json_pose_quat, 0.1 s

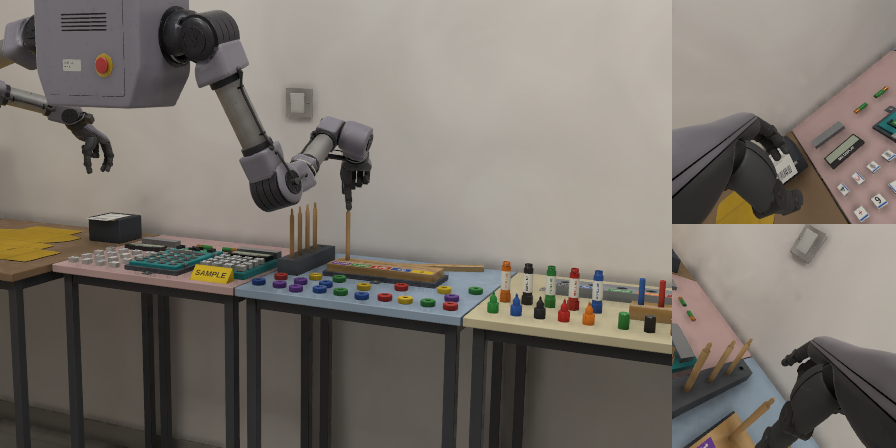R 555 -290 201, 21 11 -97, 86 46 24, 70, tips 15 -12 123, 26 103 125, 5 43 75, -11 40 66, -27 38 59. L 439 462 243, 0 0 -100, -100 0 0, 48, tips 15 -15 124, 23 -78 125, 5 -78 125, -11 -40 66, -27 -38 59. Base. Camera -1507 -1339 526, 87 46 -17, 47 -88 1
{"right": {"position": [0.555, -0.290, 0.201], "rotation": [0.061, 0.511, 0.851, 0.102], "gripper": 0.070, "thumb": [0.015, -0.012, 0.123], "index": [0.026, 0.103, 0.125], "middle": [0.005, 0.043, 0.075], "ring": [-0.011, 0.040, 0.066], "little": [-0.027, 0.038, 0.059]}, "left": {"position": [0.439, 0.462, 0.243], "rotation": [0.001, 0.706, -0.708, 0.000], "gripper": 0.048, "thumb": [0.015, -0.015, 0.124], "index": [0.023, -0.078, 0.125], "middle": [0.005, -0.078, 0.125], "ring": [-0.011, -0.040, 0.066], "little": [-0.027, -0.038, 0.059]}, "base": [0.000, 0.000, 0.000]}

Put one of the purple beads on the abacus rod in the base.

{"right": {"position": [0.535, -0.291, 0.201], "rotation": [0.044, 0.524, 0.845, 0.097], "gripper": 0.058, "thumb": [0.015, -0.003, 0.124], "index": [0.025, 0.093, 0.125]}}
